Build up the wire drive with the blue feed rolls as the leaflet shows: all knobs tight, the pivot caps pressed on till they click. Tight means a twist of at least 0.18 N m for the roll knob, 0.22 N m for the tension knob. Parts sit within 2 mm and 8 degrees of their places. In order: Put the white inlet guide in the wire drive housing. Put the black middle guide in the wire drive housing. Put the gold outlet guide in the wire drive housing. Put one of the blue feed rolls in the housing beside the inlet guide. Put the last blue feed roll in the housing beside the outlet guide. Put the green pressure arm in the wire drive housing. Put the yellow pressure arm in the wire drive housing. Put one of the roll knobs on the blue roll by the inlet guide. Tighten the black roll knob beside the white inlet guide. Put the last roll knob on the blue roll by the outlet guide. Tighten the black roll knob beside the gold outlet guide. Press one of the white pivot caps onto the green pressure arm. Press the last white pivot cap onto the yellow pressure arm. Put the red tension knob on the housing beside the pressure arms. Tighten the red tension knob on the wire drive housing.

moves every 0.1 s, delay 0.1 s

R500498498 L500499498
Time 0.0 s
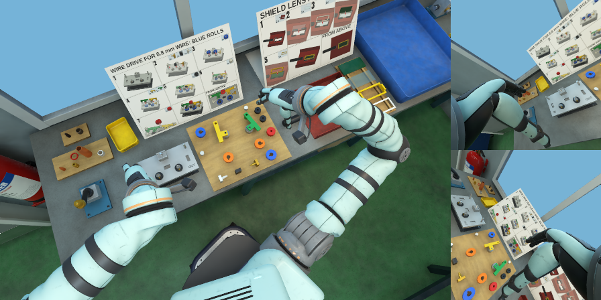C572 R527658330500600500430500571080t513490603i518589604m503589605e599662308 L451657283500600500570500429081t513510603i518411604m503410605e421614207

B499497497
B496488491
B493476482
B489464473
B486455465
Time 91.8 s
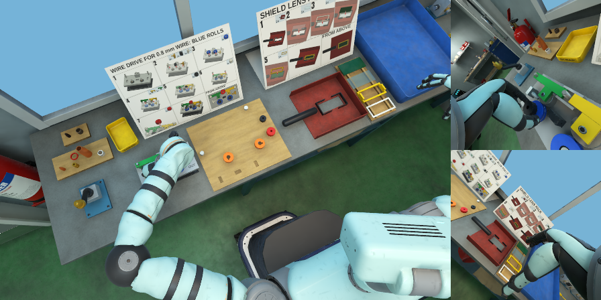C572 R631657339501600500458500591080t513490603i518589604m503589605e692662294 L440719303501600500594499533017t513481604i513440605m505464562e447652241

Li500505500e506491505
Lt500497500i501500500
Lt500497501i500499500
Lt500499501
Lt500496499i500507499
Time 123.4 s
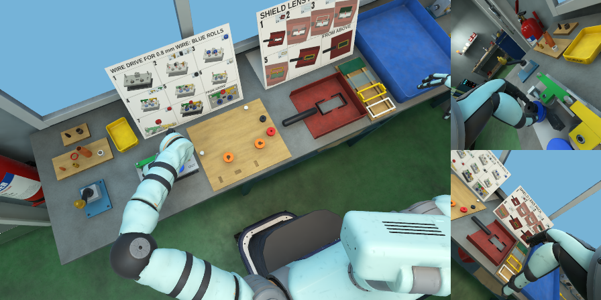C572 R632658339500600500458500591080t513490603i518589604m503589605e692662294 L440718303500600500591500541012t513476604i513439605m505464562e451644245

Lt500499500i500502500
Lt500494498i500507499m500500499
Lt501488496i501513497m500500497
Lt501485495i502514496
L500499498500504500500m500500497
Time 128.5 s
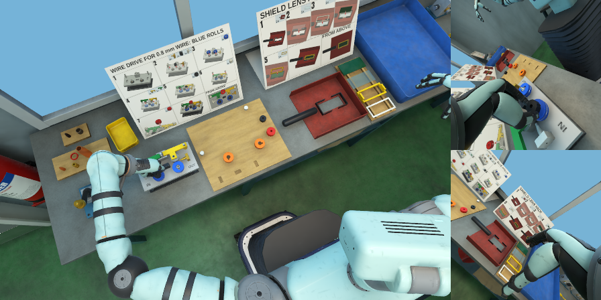C572 R631658340501600500458500591080t513490603i518589604m503589605e692662294 L439719304501600501405501468008t516475604i513447604m506462553e441674230

hold
hold
hold
L501498498t499473489i504524489
Lt499488497i502510497
L501499498t500501500i499500500
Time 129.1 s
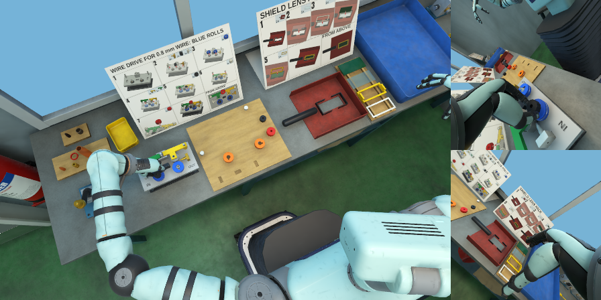C572 R631658339500600500458500591080t513490603i518589604m503589605e692662294 L439719304501600501405501469009t516475604i514446604m506462553e441674231

Lt500501500i499499500
Lt500501500i500499500
Lt500501500i500499500
Lt500502500i500498500
Lt500503499
Lt500502499i500498499
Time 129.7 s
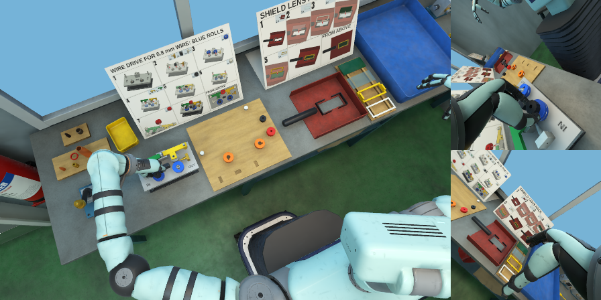C572 R631658339500600500458500591080t513490603i518589604m503589605e692662294 L439719304500600500405500469014t516479604i512442605m506462553e441674231

Lt499503500i500499500m500501502
L500498499500499500500t498502501m500501506
L500498499500482500500t497501501i500499501m500501507e497494486
L501498498500461500500m500501506
L501498496500451500500i500499500m500500504
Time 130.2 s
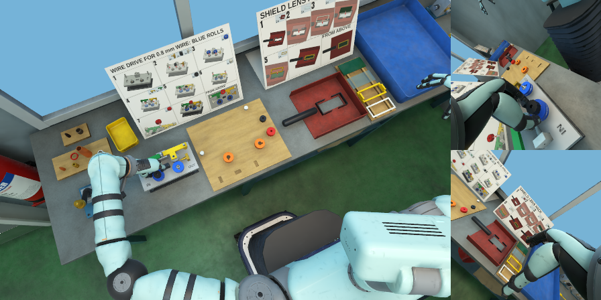C572 R631658339500600500458500591080t513490603i518589604m503589605e692662294 L439719304500600500413500451017t514482604i512441605m506464559e441673229

L500498496500448500500i500499500
L500499497501447500500
L501498498501449500500t499498500i500501500m500499501
L502498499502466499500t499495500i500504500
L501498500502487500500t500495500
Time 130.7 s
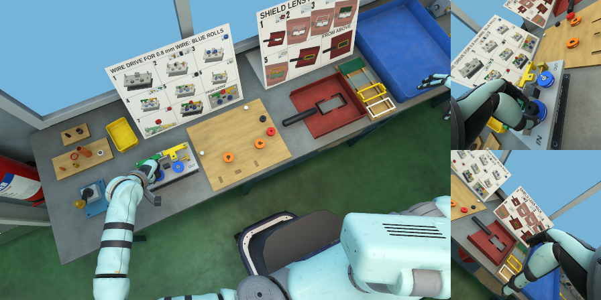C572 R632657339500600500458500591080t513490603i518589604m503589605e692662294 L439719303500600499487499401017t513481604i512440605m506463562e441663209

L500498499t500498500i500504500
Lt500501500i500504500
Li500504500
L501499499500501500500t500496499i500502499
L500499499500514500500t501484496i502513496m500500498
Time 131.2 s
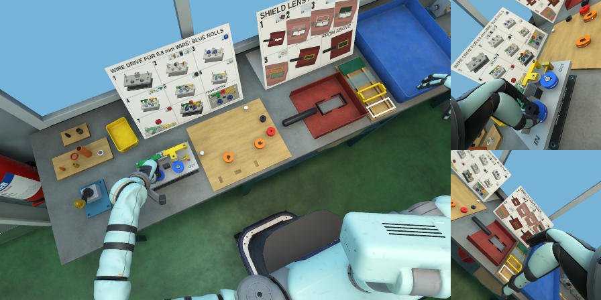C572 R631658339500600500458500591080t513490603i518589604m503589605e692662294 L439719303500600500493500400014t512480605i512445605m506463562e441662208

L500499500500531500500t502479494i503518494m500500497
L500499501500541500500t502479494i504519493e496513521
L501499501500543500500t502478492i504522491m500500497
L502498501500543500500t500476490i505525488
L502498501500543500500t498472488i504528487m500500497
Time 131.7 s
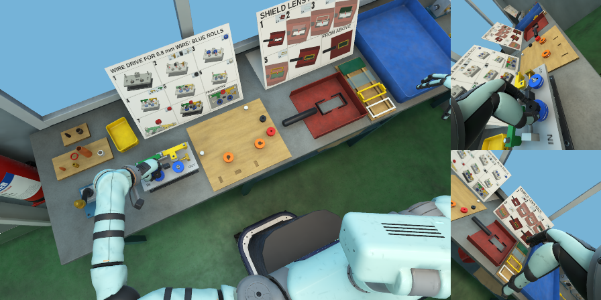C572 R631657339501600500458500591080t513490603i518589604m503589605e692662294 L439719303500600500435500424009t518476604i513446605m506463558e440667216

L502498501500529500500t497470486i506530484
L502498500500512500500t495470486m500500497
Lt493470486i506529485
Lt492470486m500500498
hold
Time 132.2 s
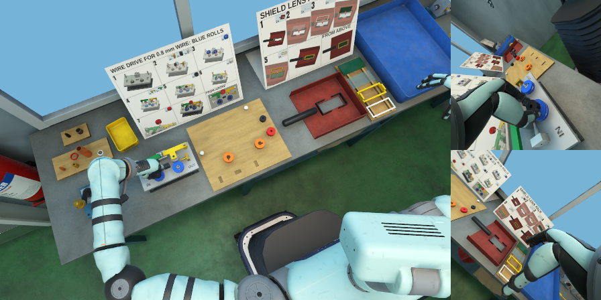C572 R631657339501600500458500591080t513490603i518589604m503589605e692662294 L439719304501600501413501450008t521475604i513447604m506463555e440672226

Lt491470486m500499498
hold
L501498499
Lt491474489i505526487
L501499499t495489497i502512496
Lt500501500i500499500
Lt500501500
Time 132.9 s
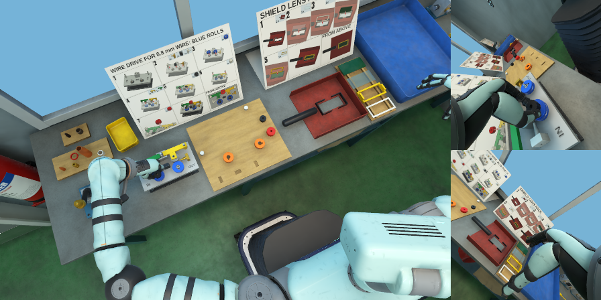C572 R631658339500600500458500591080t513490603i518589604m503589605e692662294 L439719304501600501413501450009t521476604i513447605m506462553e440672226

Lt500502500i500499500
Lt499502500i500498500
Lt499503500i500496500
L500498499t499503500
Lt499503500i500499500m500501501
Lt496502500i500499500m500501505
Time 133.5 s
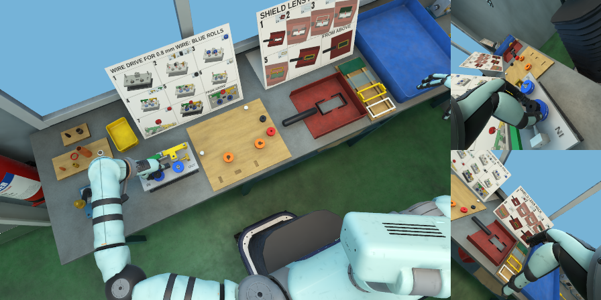C572 R631658339500600500458500591080t513490603i518589604m503589605e692662294 L439719304501600500413501450016t521480604i513441605m506462553e440672226

L500499498500498500500t494501500
L501499498500485500500t494501500i500499500m499500505
L501498498500469500500m499500505
L501498497500460500500t497500500i500499500
Re500500500 L501498497500457500500m500501503e502480471
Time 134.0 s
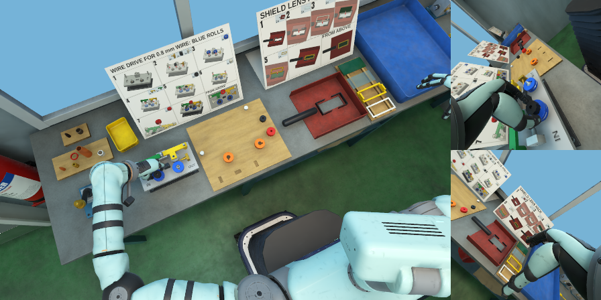C572 R631658339500600500458500591080t513490603i518589604m503589605e692662294 L439719304501600500427500431018t515482604i513440605m505463559e440670220

L501498498500456500500m500500502
L501498498501458500500t499499500
L501498499501472500500t500496500i500504500
L501497499501489500500
Lt500496500
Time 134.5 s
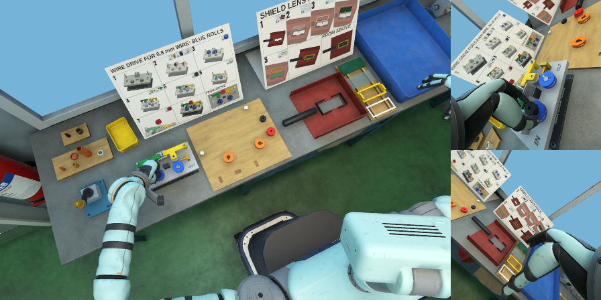C572 R632658339500600500458500591080t513490603i518589604m503589605e692662294 L439719303500600500491500400017t513481604i513440605m505463562e441662208

L500499499t500501500i500504500
hold
Li500503500
Lt500497500
Lt501484496i502514495m500500499
Lt503472490i505525489m500500497
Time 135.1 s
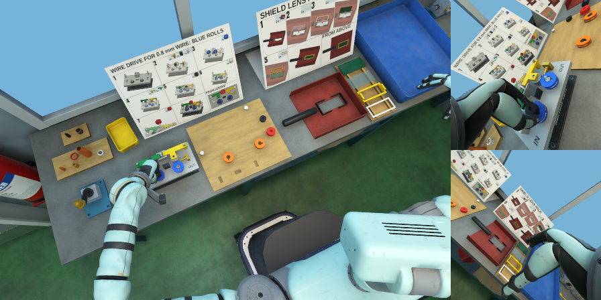C572 R631658339500600500458500591080t513490603i518589604m503589605e692662294 L439719303500600500493500400013t513480604i513445605m505463562e441661208

L500499499500501500500t504468486i506530485
L500499499500514500500t503469486m500500497
L500498500500532500500t503469486i506530485m500500497
L501498501500541500500t501469486
L501499501500543500500m500500497
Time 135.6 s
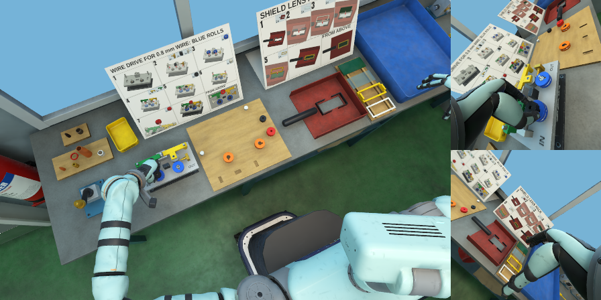C572 R631658339500600500458500591080t513490603i518589604m503589605e692662294 L439719303500600500463500407009t518476604i513446605m505463558e441664210

L502499501500544500500
L502498501501543500500t493470486i506530484m500500498
L502498500501529500500m500500498
L502498499500512501500t489471487m500500498
L504498497
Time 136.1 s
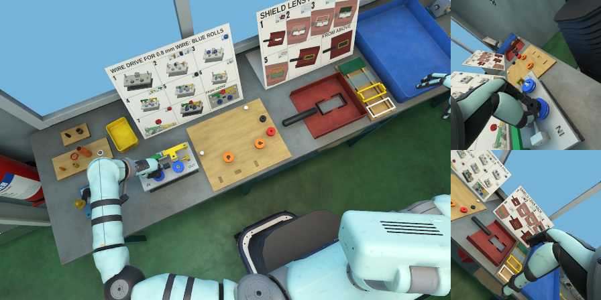C572 R631658340501600500458500591080t513490603i518589604m503589605e692662294 L438719305501600501414502449007t518475604i513448604m505463554e440672225

L504498497
Lt495471486m500499499
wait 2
L502498498
L501498498t496474489i505526487
L501498498t497489497i502511496
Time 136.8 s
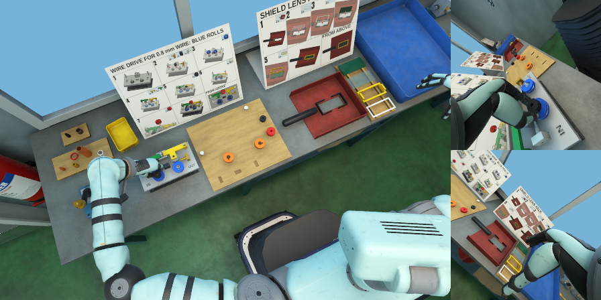C572 R631658339501600500458500591080t513490603i518589604m503589605e692662294 L438719305501600501414501449007t517475604i513448604m505462553e440672226

Lt500501500i500499500
Lt500502500
Lt500502500i500499500
Lt499502500i500499500
L501499499499500500500t499504500i500497500m500500501
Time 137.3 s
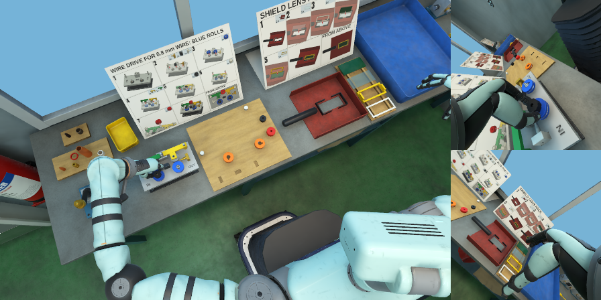C572 R631658339500600500458500591080t513490603i518589604m503589605e692662294 L439719304501600501413501450012t518478604i512445605m505462553e440672226

Lt497504500i500495500m500501504
Lt497503500i501494500m500502506
Lt497502500i500497500m500501506
L500498499500499500500m500500505
L500498498500485500500m500499504e499492487
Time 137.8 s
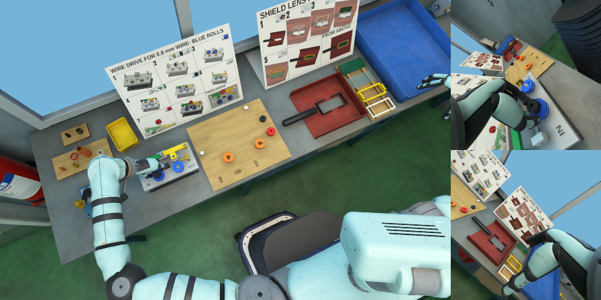C572 R631658339500600500458500591080t513490603i518589604m503589605e692662294 L439719304501600500413501450018t514482604i513439605m505464559e440672227

L501499497500468500500t499500500
L502498496500460501500
L502498496500457500500m500500501
L502498497501456500500
L502498497501458500500
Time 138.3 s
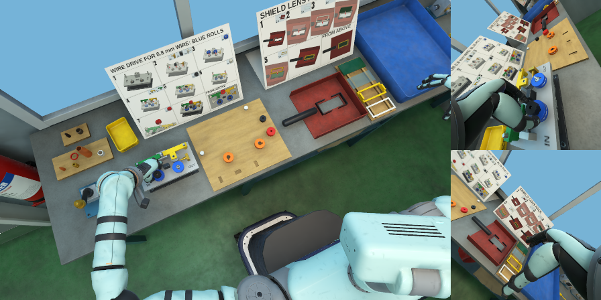C572 R631657339500600500458500591080t513490603i518589604m503589605e692662294 L439719303500600499461499408018t513482604i513439605m505463562e440666214

L502497498501472500500t499496501i500504501
L501498499501489500500
Lt500496500i500504500
L500499499t500495500i500507500
Lt500499500
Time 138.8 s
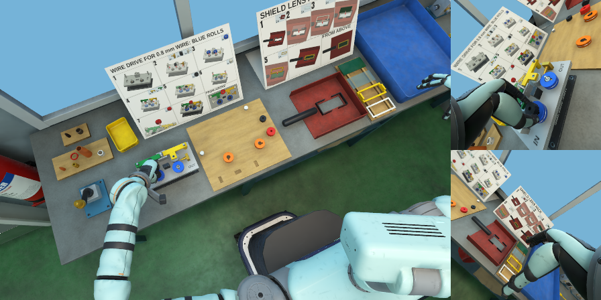C572 R631658339500600500458500591080t513490603i518589604m503589605e692662294 L439719303500600500493500400013t513479605i513443606m505463562e441661208

Li500504500
Lt501489497i502511496m500500499
Lt502476491i504523490m500500497
Lt504465484i506532483
L500498499501501500500m500500497
L500498499500513500500m500500497
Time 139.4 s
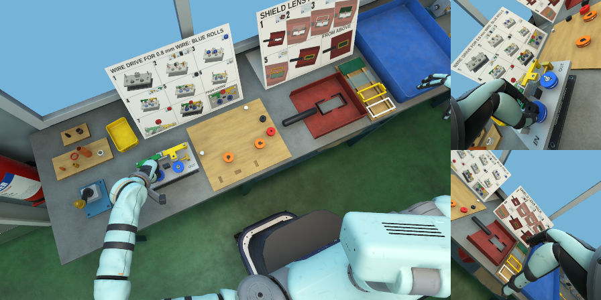C572 R631658339500600500458500591080t513490603i518589604m503589605e692662294 L439719303500600500493500400009t512477604i513446605m505463560e441661208

L500498500499529500500
L500498501500537500500i506532483m500500497
L501498501501539500500
L502498501501539500500e498514528
L502498501500539500500t494468485m500500498
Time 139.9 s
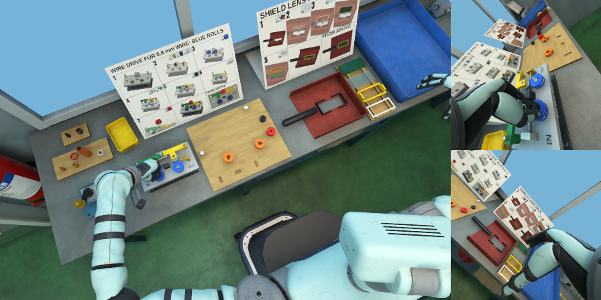C572 R631657339501600500458500591080t513490603i518589604m503589605e692662294 L439719303500600500440501420007t522475604i513447605m506463556e440667215

L502498500500527500500
Lt488470486m500500498
L503498498499503501500t485470486m500499498
hold
Lt483470485i506532482
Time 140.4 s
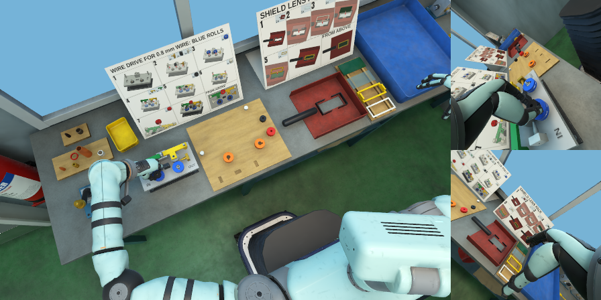C572 R631657339501600500458500591080t513490603i518589604m503589605e692662294 L439719304501600501418501442006t527474603i513447605m506463553e440671223

hold
hold
L501498499t482469485
Lt488472487i505528485
Lt496489497i503513496
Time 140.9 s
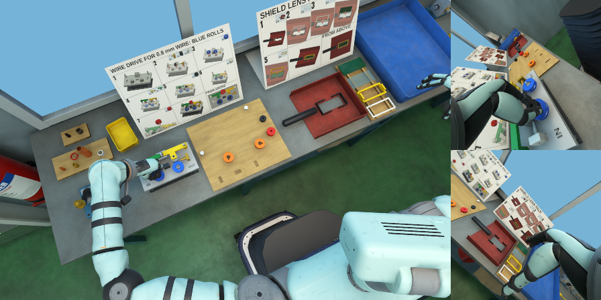C572 R631658339500600500458500591080t513490603i518589604m503589605e692662294 L439719304501600500418501442007t526474604i513447605m506462553e440671224

Lt500501500i500499500
L501498498t499501500
Lt498502500i500498500
Lt498502500i500498500
L500499499t498505500i500497500
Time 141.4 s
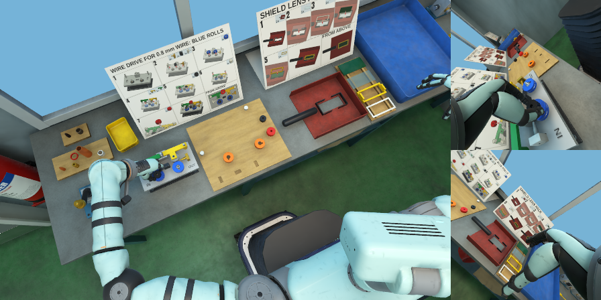C572 R631658339500600500458500591080t513490603i518589604m503589605e692662294 L439719304500600500418500443011t527476603i512444605m506462553e440671224

Lt493507501i500495500m500501504
Lt489505501i500495500m500502506
Lt489502501i500498500m500501507
L501498499500499500500m500500505
L501498498500486500500t496500500m500500504
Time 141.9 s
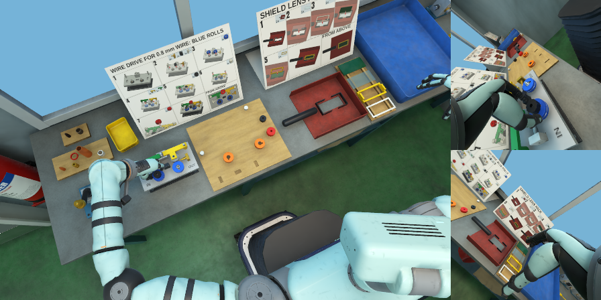C572 R631658339500600500458500591080t513490603i518589604m503589605e692662294 L439719304500600500418500443018t516482605i512439605m506464559e440671224

L501499497500471500500m500500502
L501498497500463500500
L502498497500461500500t499500500
L502498497501461500500m500500501
L502498498501462500500t499498500i500502500
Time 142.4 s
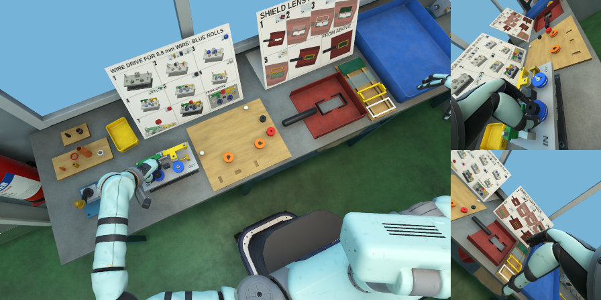C572 R631657339500600500458500591080t513490603i518589604m503589605e692662294 L439719303500600499464499407018t513482605i512439605m506464562e440665213

L501498499501474500500t499495500i500505500
L501498499t500495500i500505500
Lt500495500i500506500
Lt501500500i500506500
Lt501496499i501505499
Lt502483495i503517494m500500498
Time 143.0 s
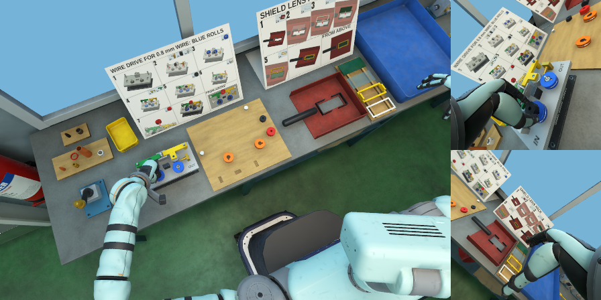C572 R631658339500600500458500591080t513490603i518589604m503589605e692662294 L439719303500600500493500400012t513479605i512444606m506464562e441662208

Lt503470488i505527487m500500497
L500498499500501500500t504466484i506531483
L500498499500513500500t504467485m500500497
L500499500500528500500t504467485i505531484m500500497e498506512
L500499500500537500500i506531484
L501498501500539500500m500500497
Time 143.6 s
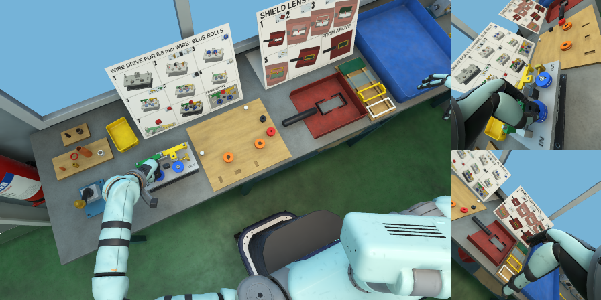C572 R631657339500600500458500591080t513490603i518589604m503589605e692662294 L439719303500600500466500406008t516476604i513447605m506464558e441663210

L501498501500540500500
L501498501500539500500t495468485m500500497
L502498500500526500500
L503498499500511500500t488470486i506531483m500499498
hold
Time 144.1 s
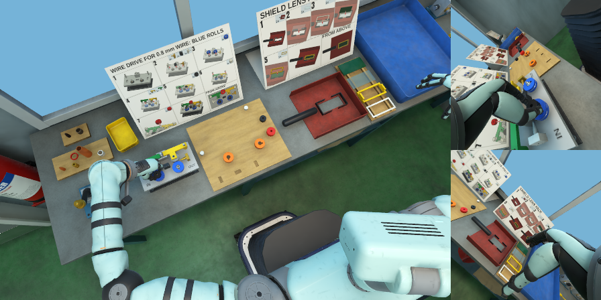C572 R631658339501600500458500591080t513490603i518589604m503589605e692662294 L439719304501600500419501442005t527474603i513447605m506464554e440670223

L502498498t484470485
hold
hold
Lt483470485i506532482m500499499
L501498498t488476490i505525488
Lt496492498i502509497m499500500
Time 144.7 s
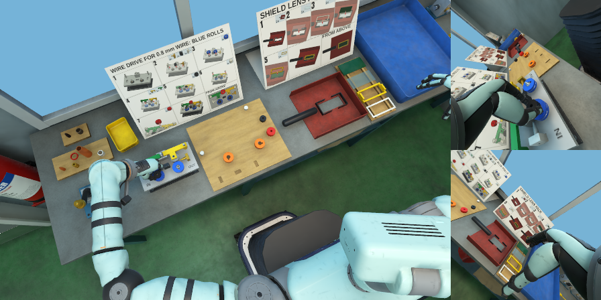C572 R631658339501600500458500591080t513490603i518589604m503589605e692662294 L439719304501600501418501442006t526474603i513447605m506462553e440670224

Lt500501500i500499500m500501501
Lt500501500i500499500
L501498498t499502500i500498500
L500499499500500501500t499502500i500499500
L500499499t496506500i500495500m500500501
